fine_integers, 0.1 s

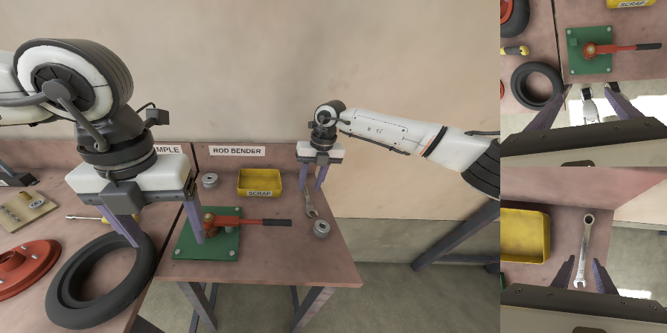R 549 -280 45, 0 0 -100, -24 -97 0, 44. L 345 110 166, 0 0 -100, -9 -100 0, 103. Base. Camera 156 -13 453, 79 -12 -60, -15 -99 0
54889,-28038,4496,-31192,3726,4,4398,34515,10979,16620,31381,-1432,57,10251,0,0,0

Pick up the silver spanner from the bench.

54900,-28043,3804,-31190,3715,-21,2863,33390,12827,13118,31320,-2275,63,7331,-4,-1,1
